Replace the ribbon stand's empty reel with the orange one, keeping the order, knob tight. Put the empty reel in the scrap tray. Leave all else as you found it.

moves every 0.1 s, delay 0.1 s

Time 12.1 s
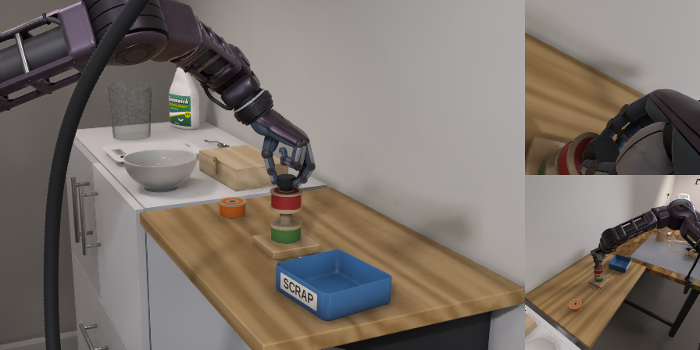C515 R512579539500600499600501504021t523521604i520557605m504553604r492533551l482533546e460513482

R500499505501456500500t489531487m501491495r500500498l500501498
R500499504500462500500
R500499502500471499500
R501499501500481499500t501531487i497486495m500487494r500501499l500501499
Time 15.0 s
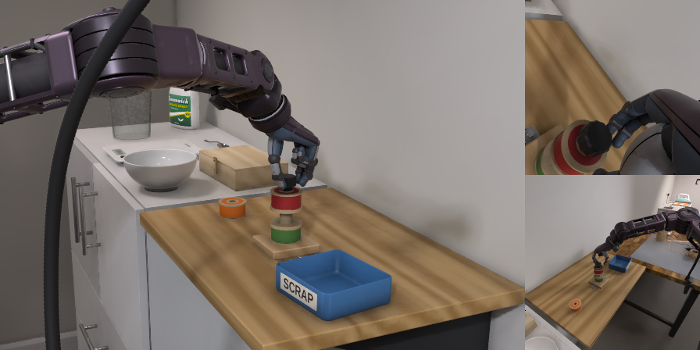C515 R512578536500600500576499565030t510520603i519566606m505561605r492534548l481534543e460521465

R486499520t501497501i500493500r500500503l501499502
R503499520m501495499
R516500514i500499500m500494499
R518501500i500501500m500498500r500500501l500500501
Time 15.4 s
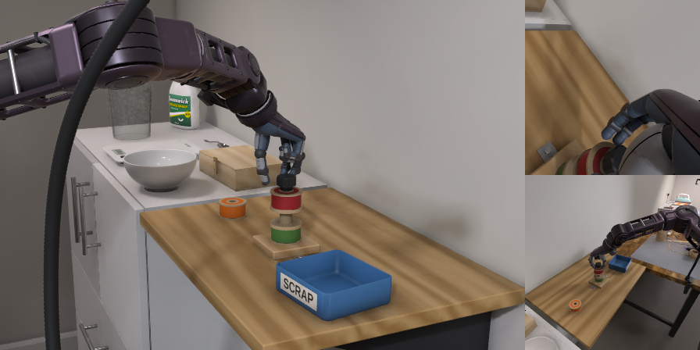C515 R508578544500600500575500566033t511515604i520560605m505563605r492534552l482533546e461519470

R515500488t501501500i500502500m500500501r500500502l500500501
R516500483l500500501
R511500481t493507499m500501500l500500501
R496500478t491512499l500500501
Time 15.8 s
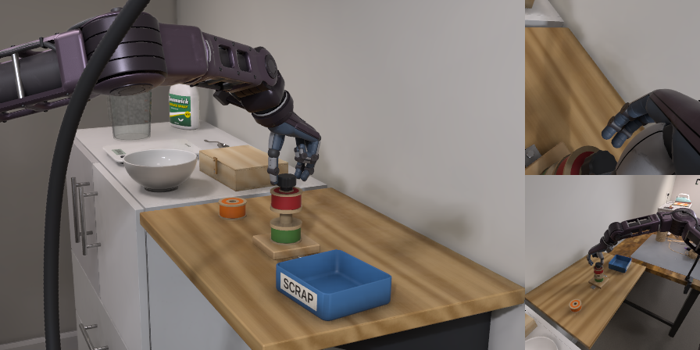C515 R514578542500600500575500566041t519508605i520561605m505561606r492534554l482533547e462522471

R484500486t493512499l500500501
R480499502t499503500r500499501l500500501
R481499515t502499500l500500501
R479499521l500500501e500491510
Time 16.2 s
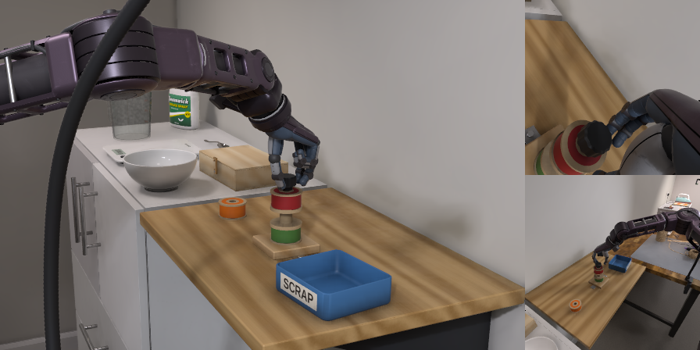C515 R512578536500600500576500565031t510520604i519566606m505562605r492534554l482533548e460522465

R487499520t502498500i501494499l500500501e501493513
R503499521m501495499
R516500513i500499500m501495499
R518500500i500501500m500499500l500500501
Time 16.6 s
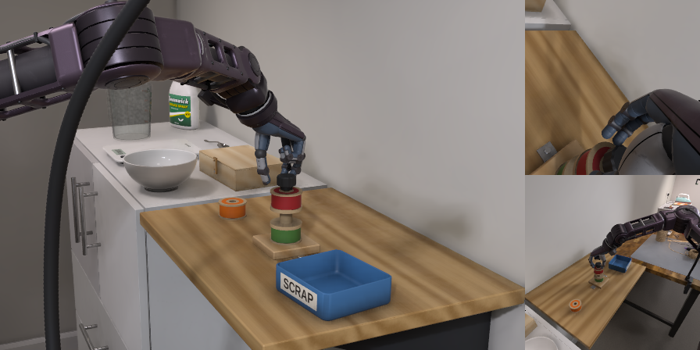C515 R508578544500600500575500566032t512517604i520561605m505563605r492533555l482533549e461519470

R515499487
R516499483t496503500
R511500480t491505500
R497500478t491510499
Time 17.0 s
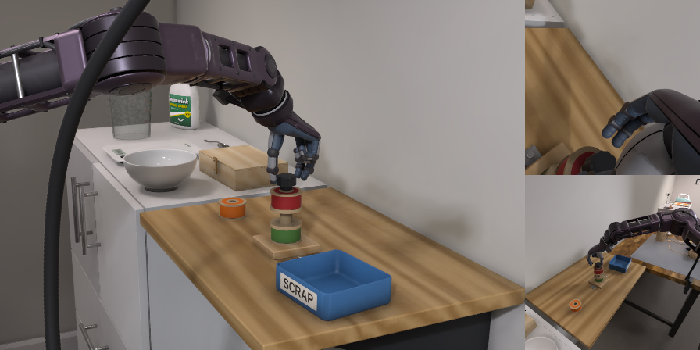C515 R513578543500600500575500566038t521511605i520562605m505561605r492533555l482532550e461522471

R485500485t492512499
R480499502t498504499
R481499515t501500500
R479499521t502498500i500495500
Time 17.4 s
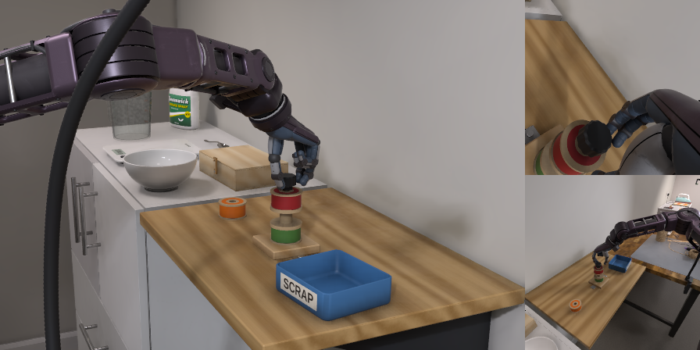C515 R512578536500600500576500565032t510519604i520566605m505562605r492533555l482533550e460521465

R487499520i500493500e502493513
R503499521
R516499514i500499500m501495499
R518501500i500501500m500499500
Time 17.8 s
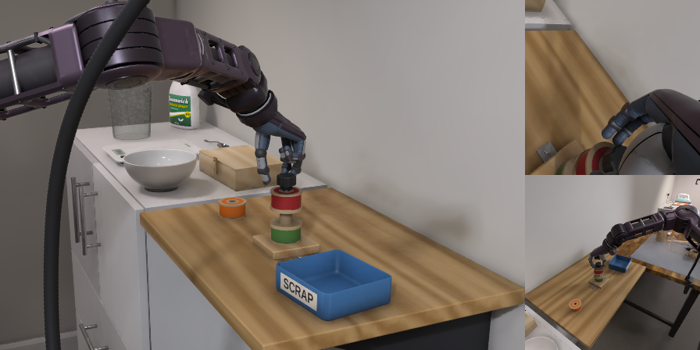C515 R508578544500600500575500566032t512517604i520561605m505563605r492533555l482533550e461519470

R515500487
R516500482
R511500480t491505500
R497500478t490510500
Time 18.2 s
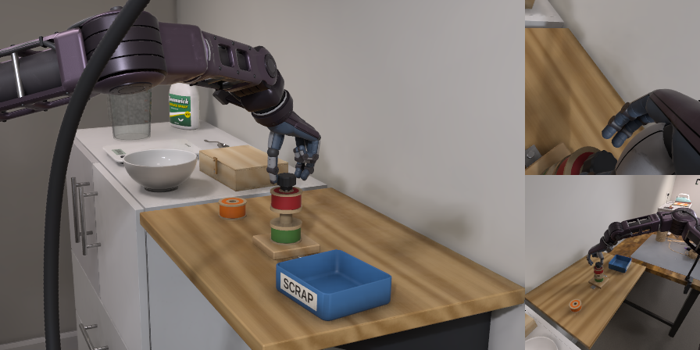C515 R514578542500600500575500566040t520509605i520562605m505562605r492533555l482533550e461522471

R484500486t493511499
R480498502t499503500
R481498516t502500500
R479499521t502498500i501495499
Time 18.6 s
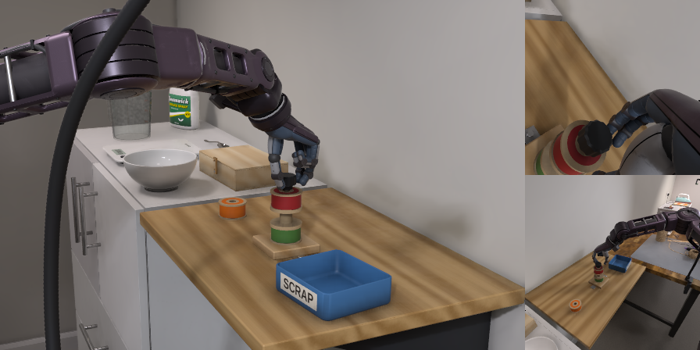C515 R512578536500600500576500565032t510519604i519566606m505562605r492533555l482533550e460521464

R487499520i501493499r500500501
R503499520t501499500m501495499
R516500514i500500501m501494499
R518500500i500501500m500498499
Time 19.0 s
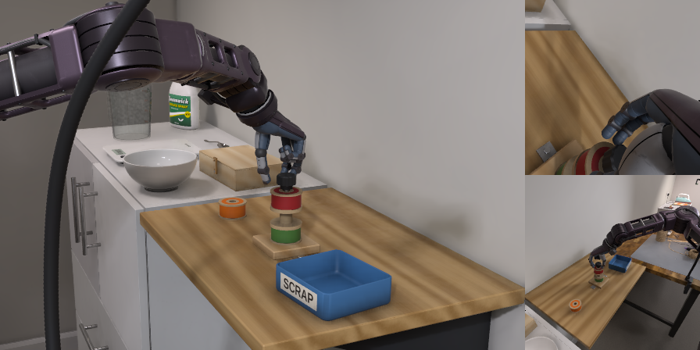C515 R508578544500600500575500566032t512517604i520561605m505563606r492533556l482533550e461520470

R515500488i500501500e500503496
R516499483m500501500
R511500480t491505499
R497500477t491510499
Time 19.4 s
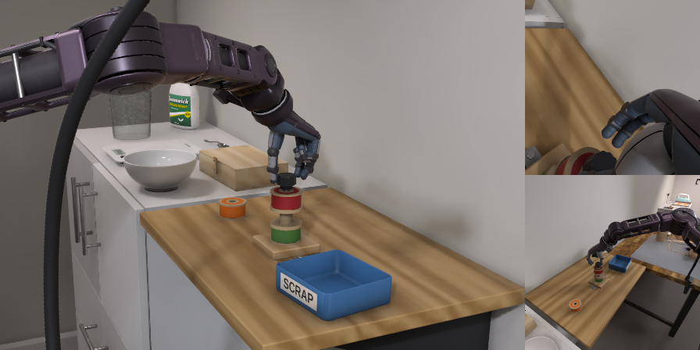C515 R514578542500600500575500566040t521509605i520562605m505561605r492533556l482533550e462522471

R485500485t491512499
R481499502t498503500
R481499516t501499500
R479499521
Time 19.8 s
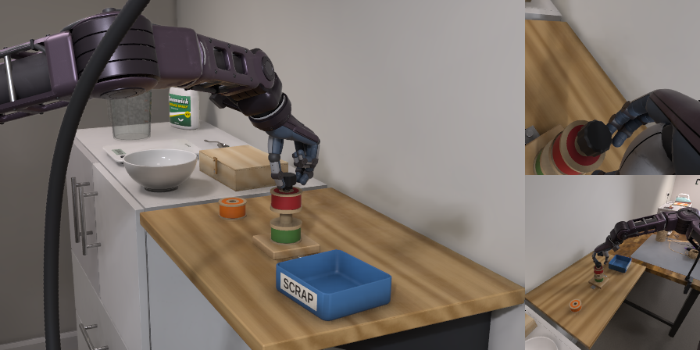C515 R513578536500600500576500566032t511519604i520564605m505562605r492533556l482533550e460521465

R486499520i500494500
R503499520m500495499
R516500514i500499500m500495499
R518500500i500501500m500498500
